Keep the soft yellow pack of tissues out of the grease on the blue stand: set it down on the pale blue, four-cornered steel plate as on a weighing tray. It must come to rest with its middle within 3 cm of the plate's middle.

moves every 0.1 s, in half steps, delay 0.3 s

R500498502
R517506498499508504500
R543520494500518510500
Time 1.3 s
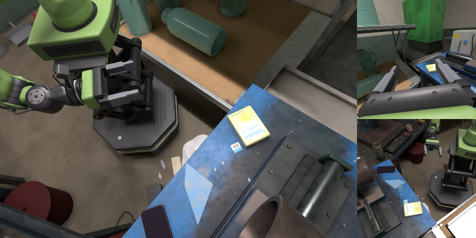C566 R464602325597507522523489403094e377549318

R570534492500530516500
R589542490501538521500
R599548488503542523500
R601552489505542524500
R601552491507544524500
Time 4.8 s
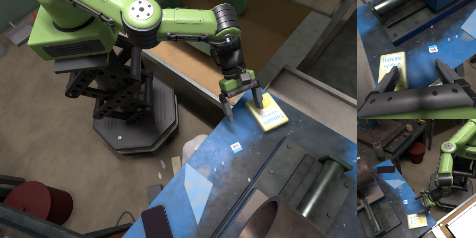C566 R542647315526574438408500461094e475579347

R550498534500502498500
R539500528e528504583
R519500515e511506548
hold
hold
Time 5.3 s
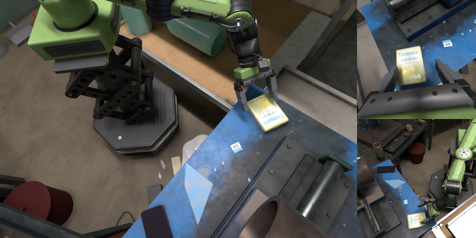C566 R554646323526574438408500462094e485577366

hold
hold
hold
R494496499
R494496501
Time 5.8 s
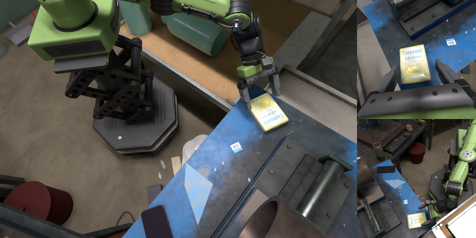C566 R556647324526574438408500462094e486578371

hold
hold
hold
R498494500
Re502502500
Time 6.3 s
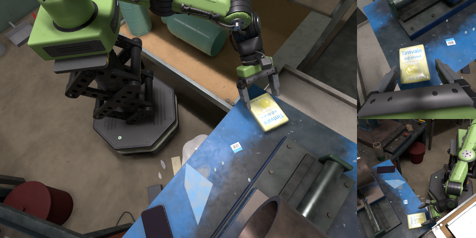C566 R555647324526574438408501462094e486578370

hold
Re500510490
Re499510485
Re501516486
Re502514490
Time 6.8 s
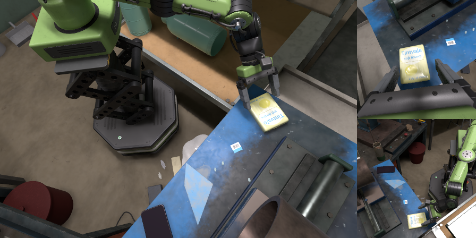C566 R555646324526574438408500462094e486578370

Re502516492
Re501516494
Re501514496
Re500512498
R496498501e502512500
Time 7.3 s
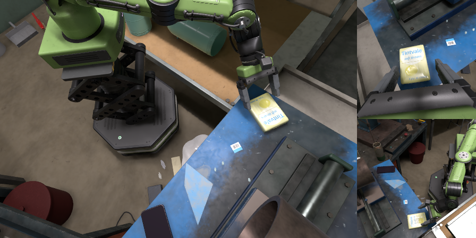C566 R555646324526574438408501462094e486582367

Re502508500
hold
hold
hold
hold
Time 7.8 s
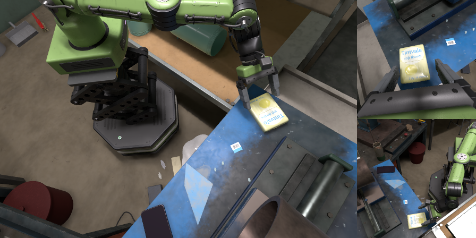C566 R555646324526574438408501462094e486585365

hold
R500500500
R510504500496500499500
R518508502494500499500
R517518498492498498500e509522531
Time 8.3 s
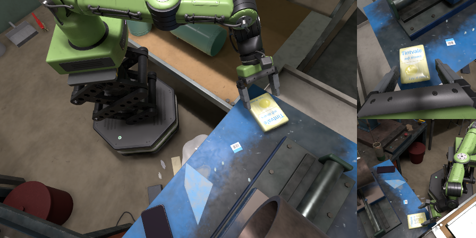C566 R555646324526574438408501462094e486585365

R513528489492498498500e498534508
R508534481e495536497
R506532483e495532497
R505526487499500498500e495528497
R502520490e496522499
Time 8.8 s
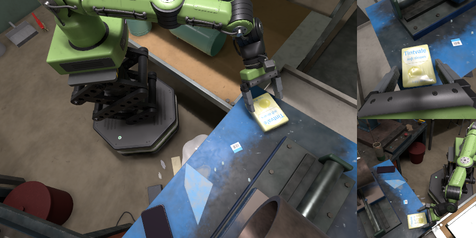C566 R559652323527570434408499461094e488589371

R499510494e498512500
R499502498e498506500
hold
hold
R498498500500500500489
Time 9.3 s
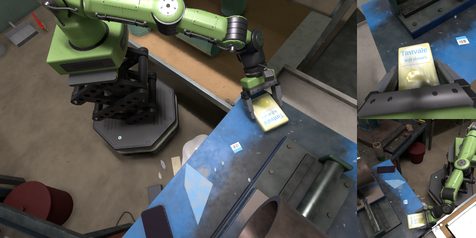C566 R560657320527570434408500461094e487594371

hold
hold
hold
R496494501
R496476499e497490485
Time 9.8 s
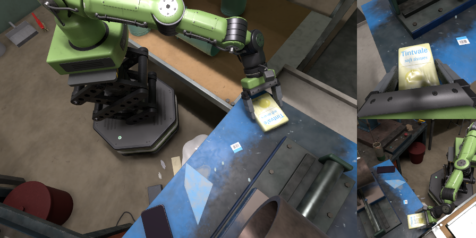C566 R560657320527570434408500461089e487595371

R495454497e496478474
R488442491
R484446488
R486464489
hold
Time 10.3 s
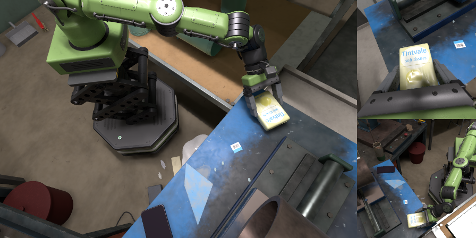C566 R560650319528569434408500461084e486591366

hold
hold
R477492482
R455488463
R434486441
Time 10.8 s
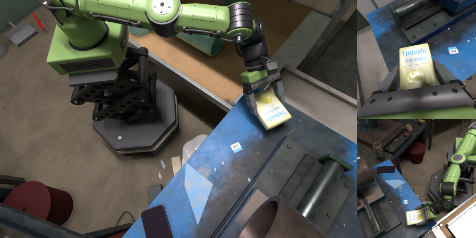C566 R558646318527570434408500461084e485588363

R425488433
R420490428
R419492426
R417492425
R417492425e425514433
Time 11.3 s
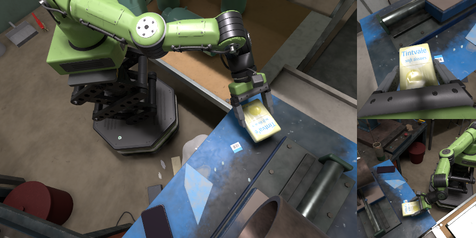C566 R545644306528569433408500461084e477589347

R416492427e422516439
R418496428
R418498428
R420500428
R422504430
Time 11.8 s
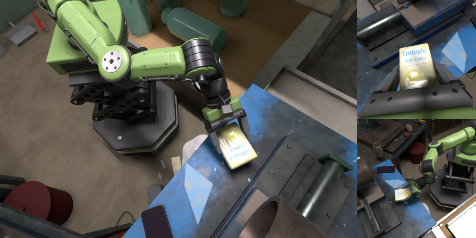C566 R525642287528570434408500461084e458593327

R425508433
R432514441
R440520447
R454526460e450524493
R464532469
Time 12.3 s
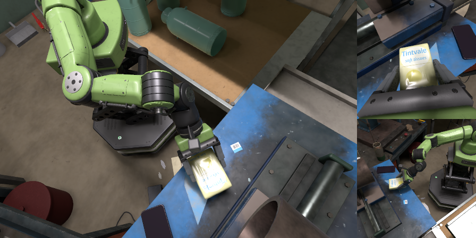C566 R503645267527570434408500461084e433595315

R477536482
R487534493e487510501
R496526501e498504501
R500518502e500500500
Re502500500
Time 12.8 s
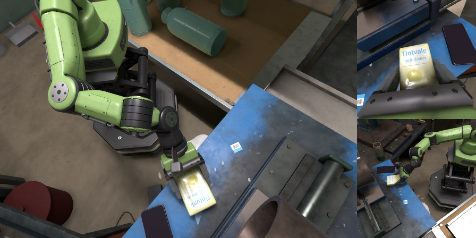C566 R496653259527570434408500461084e424600314

hold
hold
hold
hold
hold
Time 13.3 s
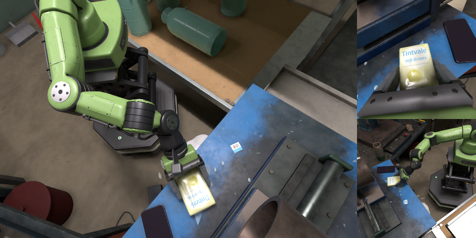C566 R496656259527570434408500461084e424600314

R500496502
hold
hold
R500496502500500500510
hold
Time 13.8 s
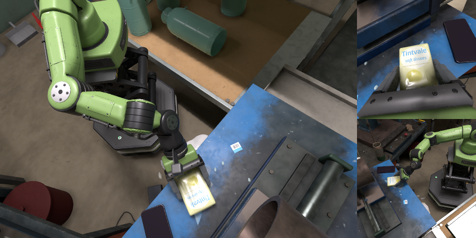C566 R496656260527570434408500461084e424600314

hold
hold
R494486507
R489466520
R486442532
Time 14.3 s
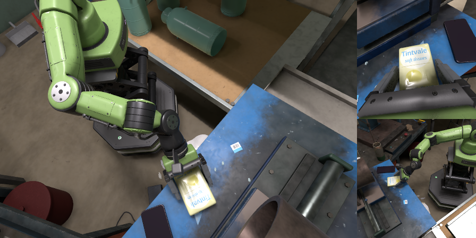C566 R496656260527570434408500461094e424600314

R485426538502500500500e502444490
R485422538504500501500e507416489
R486426534505502503500e514406493
R490446524e514428495
R495474513e509464498
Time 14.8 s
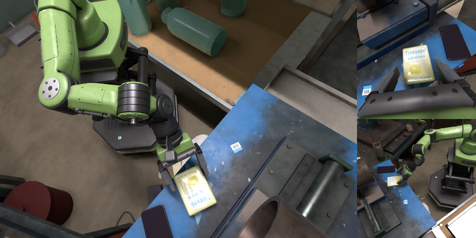C566 R493643267528570434408500461094e423590312

R497492505502500500500
hold
hold
hold
hold
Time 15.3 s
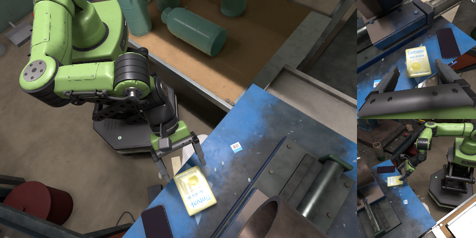C566 R492636270526572436408500462094e424581312

hold
hold
hold
hold
hold
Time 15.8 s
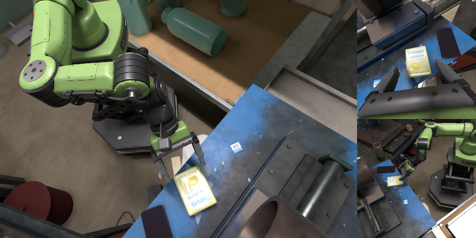C566 R492636270526572436408500462094e424581312

hold
hold
hold
hold
hold
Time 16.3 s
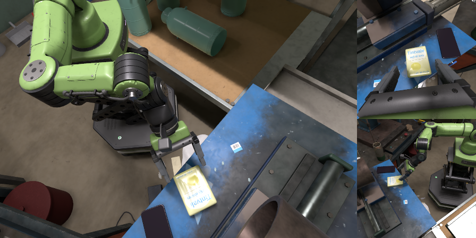C566 R492636270526572436408500462094e424581312

hold
hold
hold
hold
hold
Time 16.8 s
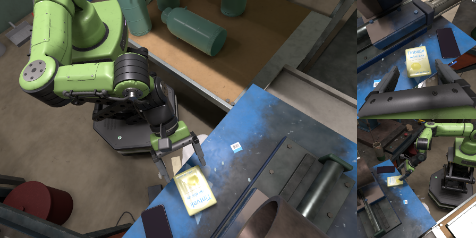C566 R492636270526572436408500462094e424581312

done
